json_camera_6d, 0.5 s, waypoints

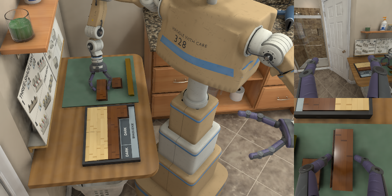R -250 -54 1601, 8 93 35, -99 11 -5, 59, tips 0 -38 146, 0 37 146. L 285 100 828, -100 3 5, 2 -72 69, 126, tips 0 75 146, 0 -74 147. Base. Camera 1119, 1 -71 -71
{"right": {"position": [-0.250, -0.054, 1.601], "rotation": [0.082, 0.346, -0.935, -0.993, 0.107, -0.047], "gripper": 0.059, "thumb": [0.000, -0.038, 0.146], "index": [0.000, 0.037, 0.146]}, "left": {"position": [0.285, 0.100, 0.828], "rotation": [-0.058, -0.692, -0.720, 0.017, -0.722, 0.692], "gripper": 0.126, "thumb": [0.000, 0.075, 0.146], "index": [0.000, -0.074, 0.147]}, "base": [0.000, 0.000, 0.000]}

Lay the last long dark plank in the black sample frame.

{"right": {"position": [-0.250, -0.054, 1.601], "rotation": [0.078, 0.345, -0.935, -0.993, 0.111, -0.042], "gripper": 0.029, "thumb": [0.000, -0.005, 0.138], "index": [0.000, -0.006, 0.132]}, "left": {"position": [0.286, 0.101, 0.828], "rotation": [-0.057, -0.692, -0.719, 0.017, -0.721, 0.693], "gripper": 0.126, "thumb": [0.000, 0.075, 0.146], "index": [0.000, -0.074, 0.147]}, "base": [0.000, 0.000, 0.000]}
